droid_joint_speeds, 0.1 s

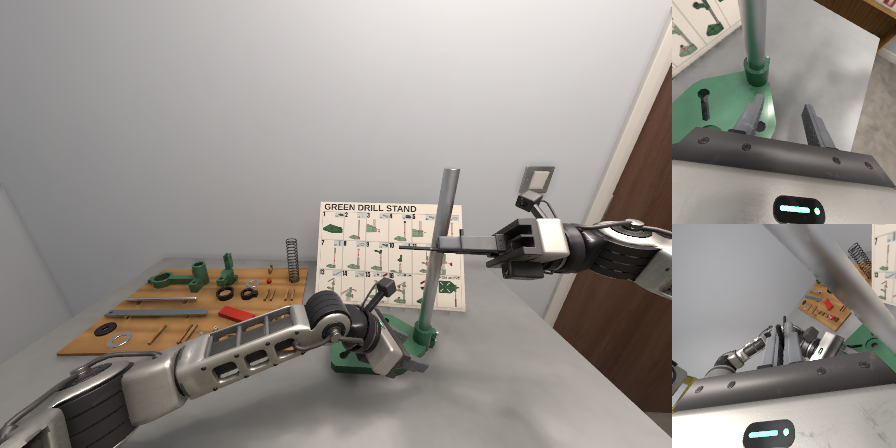R joints 74 83 -69 111 -11 46 -38, 426 -201 298, 29 95 -7, 72 -27 -64, 4. L joints 63 10 -76 92 -115 47 -2, 436 -177 68, 17 -77 -62, -98 -21 0, 54. Torso joints 357. Base. Head -5 21. Camera 133 -8 450, 93 -8 -36, -8 -100 0

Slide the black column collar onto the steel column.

[0.08, -0.05, 0.17, 0.10, -0.14, -0.15, -0.34, 1.00, 0.00, 0.00, 0.00, 0.00, 0.00, 0.00, 0.00, 0.51, 0.000, 0.000, 0.000, 0.00, 0.00, 0.00]
